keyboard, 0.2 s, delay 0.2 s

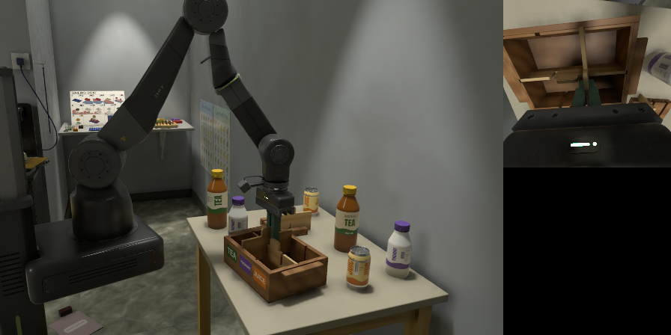R 65 435 966, 0 100 0, -50 0 86, 5. Base. Camera 525, 1 25 97, 100 -2 0

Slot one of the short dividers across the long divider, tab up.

> a1 f7 x5
